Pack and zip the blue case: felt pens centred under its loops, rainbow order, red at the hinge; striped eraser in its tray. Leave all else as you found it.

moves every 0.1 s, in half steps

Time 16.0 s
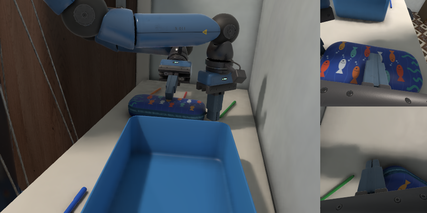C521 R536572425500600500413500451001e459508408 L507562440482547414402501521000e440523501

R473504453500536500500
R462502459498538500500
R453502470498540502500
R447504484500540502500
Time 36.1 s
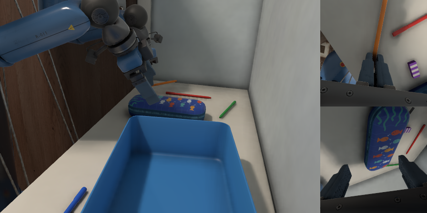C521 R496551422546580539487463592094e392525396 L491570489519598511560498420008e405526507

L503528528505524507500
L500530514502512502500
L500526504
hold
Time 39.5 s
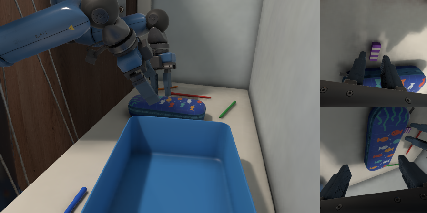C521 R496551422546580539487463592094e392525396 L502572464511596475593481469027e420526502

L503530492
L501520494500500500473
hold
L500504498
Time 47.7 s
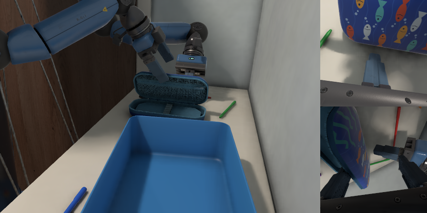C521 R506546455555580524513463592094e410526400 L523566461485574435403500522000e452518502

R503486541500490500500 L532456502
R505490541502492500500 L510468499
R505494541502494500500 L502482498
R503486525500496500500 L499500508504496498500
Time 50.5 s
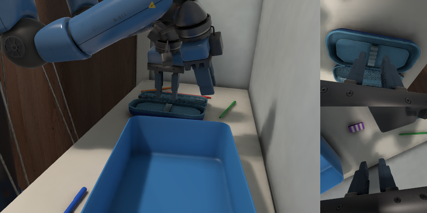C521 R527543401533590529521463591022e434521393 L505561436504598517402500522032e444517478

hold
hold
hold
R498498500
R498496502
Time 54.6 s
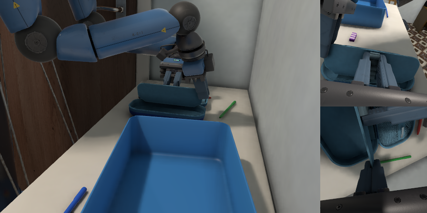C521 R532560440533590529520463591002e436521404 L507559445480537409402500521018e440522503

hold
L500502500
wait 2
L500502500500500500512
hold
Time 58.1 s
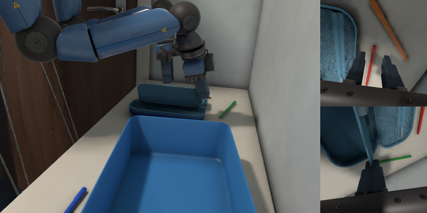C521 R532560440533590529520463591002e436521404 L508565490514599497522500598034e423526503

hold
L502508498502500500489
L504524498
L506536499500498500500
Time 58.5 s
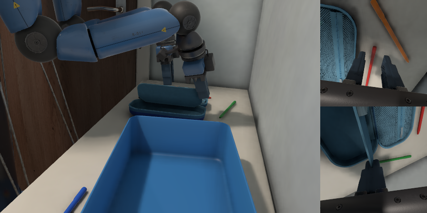C521 R532560440533590529520463591002e436521404 L509568489514599497522499598034e423526503

L504540498
L504534498500500500492
L502526498
L502514498500500500481
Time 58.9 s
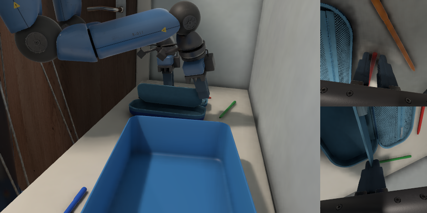C521 R532560440533590529520463591002e436521404 L510575489513599498521500598019e423526503

hold
L500500500
hold
L500488502
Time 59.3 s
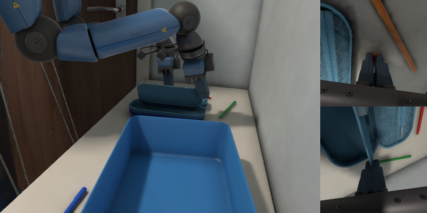C521 R532560440533590529520463591002e436521404 L510576489513599497521500598009e423526503

L498466502
L487446494
L466436482500498498500
L443444469500496496500
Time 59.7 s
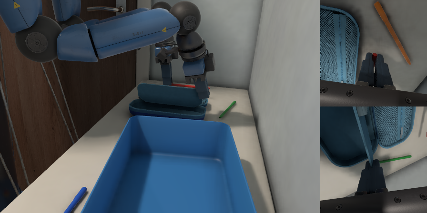C521 R532561440533590529520463591002e436521404 L506565487514599498520499598008e421526503

L420464457498494496500
L407482449500492496500
L401488446502492498500
L403490447502498502500
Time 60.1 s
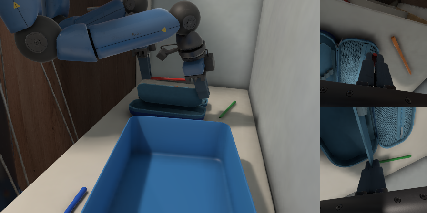C521 R532560440533590529520463591002e436521404 L487560477518598500515498599008e406526507

L407496447504504504500
L421508449506506505500
L441522451504506504500
L464530460502504502500
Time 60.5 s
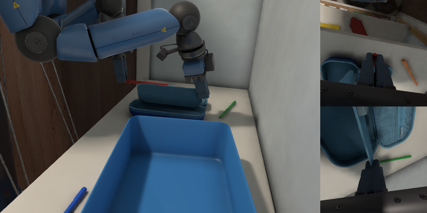C521 R532560440533590529520463591002e436521404 L470561466515599502519495598008e402525514

L483530470
L493526477500502500500
L498520482
L500514484500504500500
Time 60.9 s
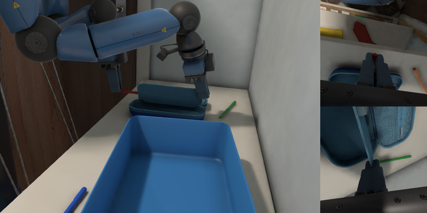C521 R532560440533590529520463591002e436521404 L467567460515599503520494598008e404525515

L502508486500506502500
L507504491
L513502495
L515500496
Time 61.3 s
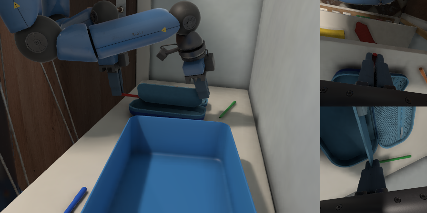C521 R532560440533590529520463591002e436521404 L469568458514599502522494597008e406525513

L517498496
L514498498
hold
hold
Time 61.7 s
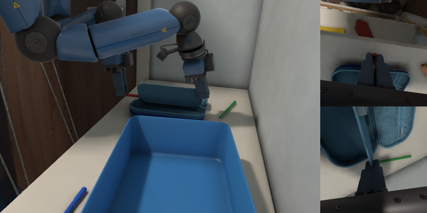C521 R532560440533590529520463591002e436521404 L472568457514599502522495597008e407526511

L500500500
hold
L506500499
L519500496500498500500
L529498493
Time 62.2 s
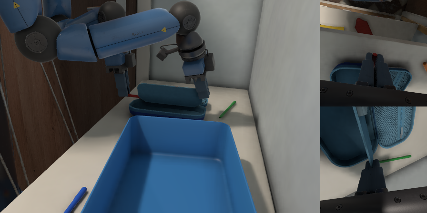C521 R532560440533590529520463591002e436521404 L474568457514599502522495597008e408526510

L533498492500498498500
L529500493
L523498497
L514498498500500500510
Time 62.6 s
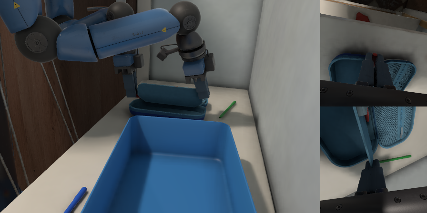C521 R532560440533590529520463591002e436521404 L480568456515599503521494598008e412526506

L506498499500500500506
hold
hold
hold
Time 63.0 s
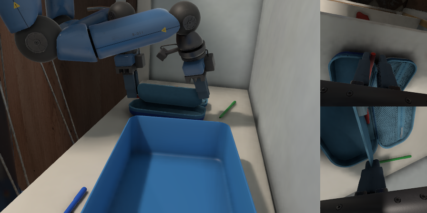C521 R532560440533590529520463591002e436521404 L481568455515599503521494598015e413526505

hold
hold
hold
L488500503500500502500
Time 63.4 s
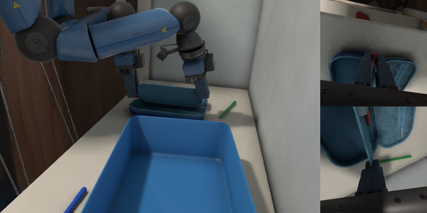C521 R532560440533590529520463591002e436521404 L480568455514599503521494598014e413526505

L469500507502500504500
L459500509501500506500
L463500508501498506500
L477502511501498506500
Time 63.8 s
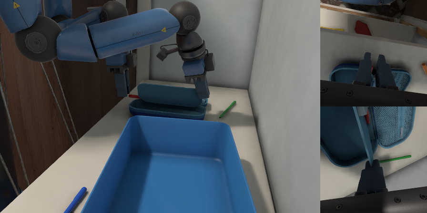C521 R532560440533590529520463591002e436521404 L473568457510599504521494598014e410526508

L496504520501500506500
L514504518
L527502507500500500500
L538500498498500496500
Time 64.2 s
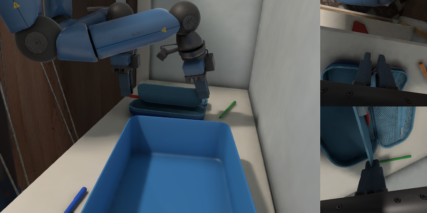C521 R532560440533590529520463591002e436521404 L475569460508600504521495598014e410526508

L547498493499500494500
L543498493499500494500
L537498494
L523500497
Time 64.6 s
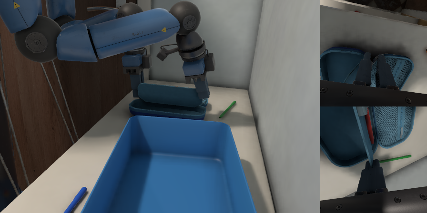C521 R532560440533590529520463591002e436521404 L485569459512599503521495598014e415526504

L510498497
hold
hold
hold
L487490509
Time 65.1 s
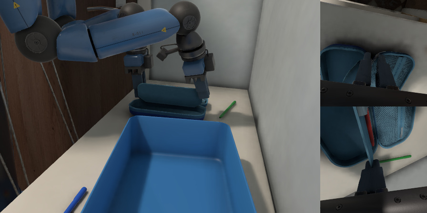C521 R532560440533590529520463591002e436521404 L486569458512599503521495598014e416526503

L474478519500498500500
L474474537498488498500
L482476554493476495520
L492482568489460495500
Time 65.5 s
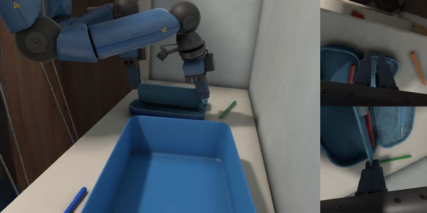C521 R532560440533590529520463591002e436521404 L481564466514599501512497599014e408526508

L504488571485448494500
L512490572483444494500
L512492572483442494500
L513498566482446496500
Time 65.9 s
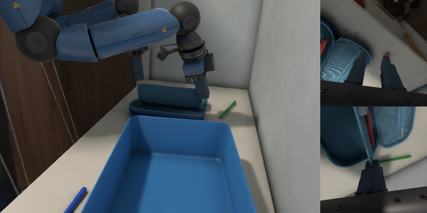C521 R532560440533590529520463591002e436521404 L483561483519598495470511595035e398525509

L512504556486454496500
L510514535492468499500
L508524517496484500500
L505518507
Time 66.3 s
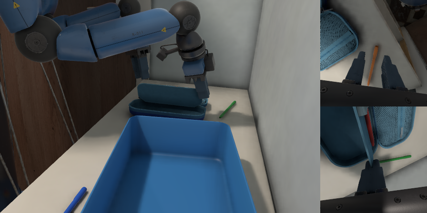C521 R532560440533590529520463591002e436521404 L485564491521597492447519583034e395524507

L500506500500498500500
hold
hold
L502516502500502498488
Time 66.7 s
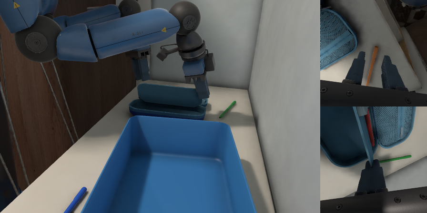C521 R532560440533590529520463591002e436521404 L485565491521597492446519582034e395524507

L506534505
L506540503500502500500
L508536499
L506528499500500500487
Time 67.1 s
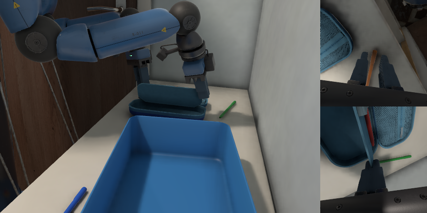C521 R532560440533590529520463591002e436521404 L487573492522597491448519583022e395524506

L504520498500500500478
L502510498
hold
hold
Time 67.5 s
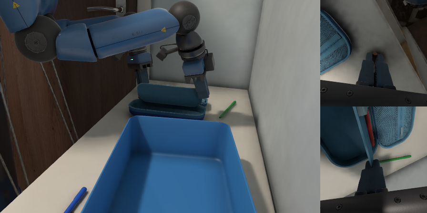C521 R532560440533590529520463591002e436521404 L487575491522597491448519583008e396524506

L500500500
L498480500
L494454497500502498500
L484442482504514498500
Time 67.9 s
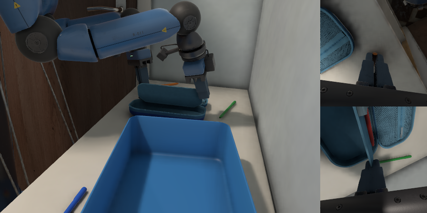C521 R532561440533590529520463591002e436521404 L487572491522597491448519583008e395524506

L472442465510528501500
L460456445516544502500
L453470432520558502500
L448476426522564504500
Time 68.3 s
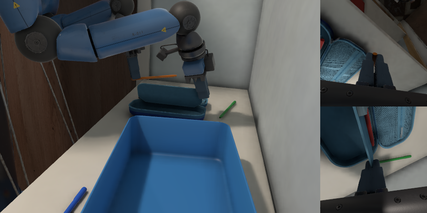C521 R532560440533590529520463591002e436521404 L479561480520598496478508597008e396524512

L448478424519564506500
L454492426515552508500
L463510433511538505500
L477520451506520503500
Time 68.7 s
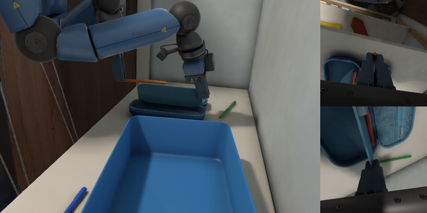C521 R532560440533590529520463591002e436521404 L469559464516599502517495598008e403525514

L489524469
L496524479498502500500
L498520484500504500500
L502512486500504502500
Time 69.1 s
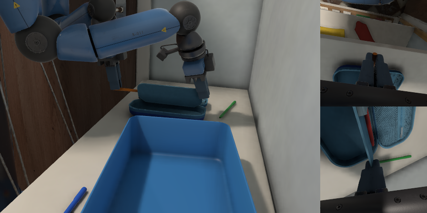C521 R532560440533590529520463591002e436521404 L467564459515599502521494598008e405525514

L505504489500504502500
L509502493
L513500495
L517500496
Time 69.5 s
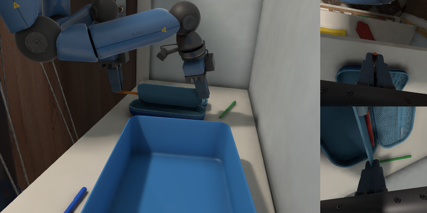C521 R532560440533590529520463591002e436521404 L469565457515599502523495597008e407526512

L517500496
L510498497
L504498498
hold
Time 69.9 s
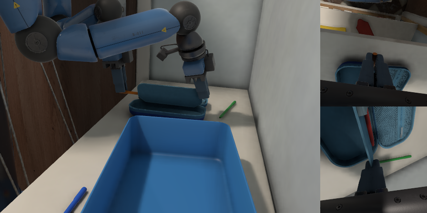C521 R532560440533590529520463591002e436521404 L472565456515599502523495597008e408526510

hold
L512500499
L525500497500498500500
L531498493
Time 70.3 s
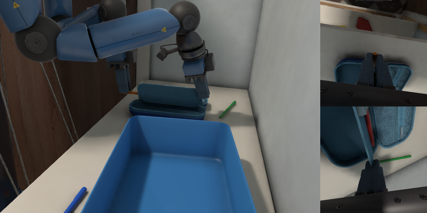C521 R532560440533590529520463591002e436521404 L475565456514599502522495597008e410526508

L533498492500498498500
L527500493
L519500496500500500510
L508498499500500500506
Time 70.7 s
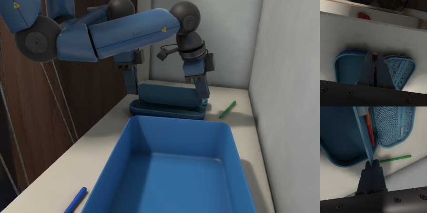C521 R532560440533590529520463591002e436521404 L480565454514599502522495597008e414526505

L502498500
hold
L496500502
L479500504
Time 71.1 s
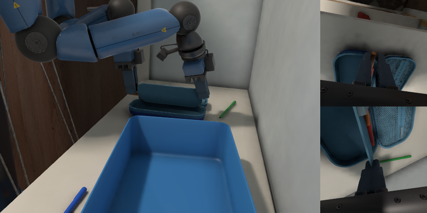C521 R532560440533590529520463591002e436521404 L480565454515599502522495597014e414526505

L463500508
L459500509
L467500510
L486506515
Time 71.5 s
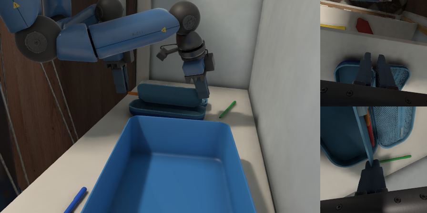C521 R532560440533590529520463591002e436521404 L472565457515599502522495597014e409526510

L506512521
L523508513
L534502502
L543498495
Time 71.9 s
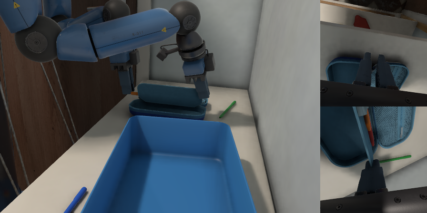C521 R532560440533590529520463591002e436521404 L478567459515599502522495597014e409526509

L547498493
L541498495
L531498495
L516498498
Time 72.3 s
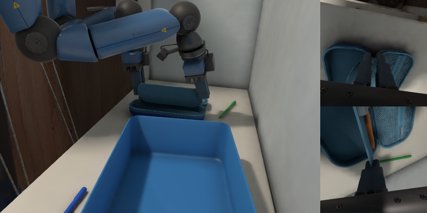C521 R532560440533590529520463591002e436521404 L486566458515599502522495597014e415526504

R498498500
hold
hold
L485488508
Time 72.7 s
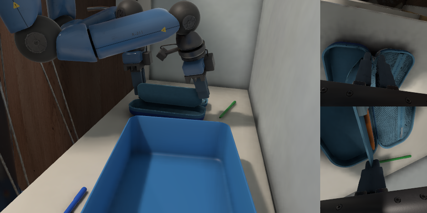C521 R532560440533590529520463591002e436521404 L486566458515599502522495597014e415526503

L476476519498498500500
L485466528494490495500
L502462534489478491520
L545468533481464486500
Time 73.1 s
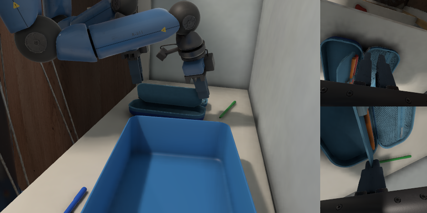C521 R532560440533590529520463591002e436521404 L483559463518598499513499599014e410526507

L584480526476454483500
L607486518474452483500
L615492515476452485500
L617494513477450489500
